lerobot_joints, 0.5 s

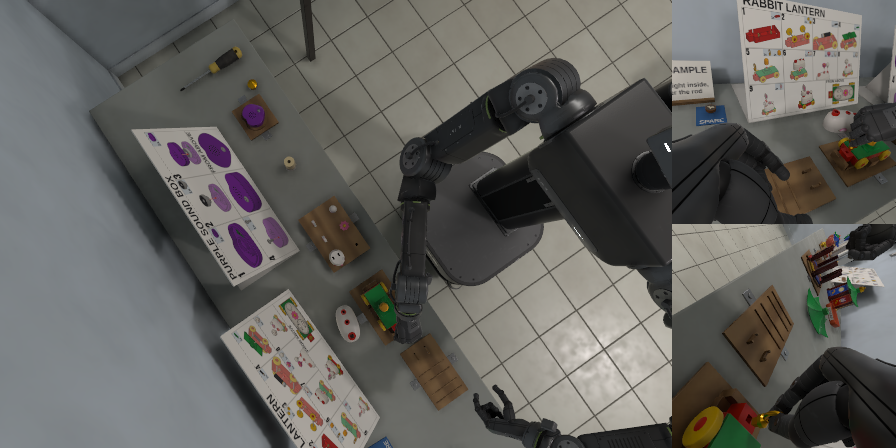R joints 32 11 -53 85 36 -54 -41, 512 64 833, 38 -5 -92, 12 99 0, 0, tips 11 37 104, 15 43 105, 5 38 53, -8 36 47, -18 35 42. L joints 9 74 -31 101 116 -41 6, 435 286 927, -24 -72 -65, -97 14 20, 21, tips 13 -16 105, 13 -63 106, 5 -36 62, -9 -34 55, -18 -33 50. Torso joints 782. Base. Camera 559 -168 2058, -5 -7 -100, -82 57 1
{"right_j1.pos": 32.0, "right_j2.pos": 10.5, "right_j3.pos": -53.3, "right_j4.pos": 85.0, "right_j5.pos": 35.7, "right_j6.pos": -54.4, "right_j7.pos": -41.2, "right_grip.pos": 0, "right_thumb_x.pos": 11.4, "right_thumb_y.pos": 36.8, "right_thumb_z.pos": 103.7, "right_index_x.pos": 15.2, "right_index_y.pos": 42.6, "right_index_z.pos": 105.3, "right_middle_x.pos": 5.4, "right_middle_y.pos": 37.6, "right_middle_z.pos": 52.6, "right_ring_x.pos": -8.4, "right_ring_y.pos": 36.0, "right_ring_z.pos": 46.7, "right_little_x.pos": -18.3, "right_little_y.pos": 35.4, "right_little_z.pos": 42.4, "left_j1.pos": 9.4, "left_j2.pos": 73.8, "left_j3.pos": -30.8, "left_j4.pos": 101.2, "left_j5.pos": 116.4, "left_j6.pos": -41.3, "left_j7.pos": 5.7, "left_grip.pos": 26, "left_thumb_x.pos": 12.8, "left_thumb_y.pos": -15.7, "left_thumb_z.pos": 104.7, "left_index_x.pos": 12.6, "left_index_y.pos": -62.7, "left_index_z.pos": 105.5, "left_middle_x.pos": 5.3, "left_middle_y.pos": -36.2, "left_middle_z.pos": 61.9, "left_ring_x.pos": -8.8, "left_ring_y.pos": -34.2, "left_ring_z.pos": 55.3, "left_little_x.pos": -17.8, "left_little_y.pos": -32.9, "left_little_z.pos": 49.7, "t1.pos": 781.9, "forward.pos": 0.0, "left.pos": 0.0, "turn_left.pos": 0.0}

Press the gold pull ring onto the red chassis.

{"right_j1.pos": 28.9, "right_j2.pos": 10.5, "right_j3.pos": -51.2, "right_j4.pos": 86.2, "right_j5.pos": 32.5, "right_j6.pos": -51.3, "right_j7.pos": -37.0, "right_grip.pos": 0, "right_thumb_x.pos": 13.5, "right_thumb_y.pos": 44.3, "right_thumb_z.pos": 101.0, "right_index_x.pos": 16.0, "right_index_y.pos": 33.8, "right_index_z.pos": 101.9, "right_middle_x.pos": 5.4, "right_middle_y.pos": 37.1, "right_middle_z.pos": 53.0, "right_ring_x.pos": -8.6, "right_ring_y.pos": 35.6, "right_ring_z.pos": 47.1, "right_little_x.pos": -17.7, "right_little_y.pos": 34.6, "right_little_z.pos": 43.0, "left_j1.pos": 9.4, "left_j2.pos": 73.8, "left_j3.pos": -30.8, "left_j4.pos": 101.2, "left_j5.pos": 116.5, "left_j6.pos": -41.3, "left_j7.pos": 5.7, "left_grip.pos": 26, "left_thumb_x.pos": 12.9, "left_thumb_y.pos": -15.5, "left_thumb_z.pos": 104.7, "left_index_x.pos": 12.6, "left_index_y.pos": -62.1, "left_index_z.pos": 105.5, "left_middle_x.pos": 5.3, "left_middle_y.pos": -36.2, "left_middle_z.pos": 61.8, "left_ring_x.pos": -8.8, "left_ring_y.pos": -34.2, "left_ring_z.pos": 55.2, "left_little_x.pos": -17.4, "left_little_y.pos": -33.0, "left_little_z.pos": 49.6, "t1.pos": 781.8, "forward.pos": 0.0, "left.pos": 0.2, "turn_left.pos": 0.0}
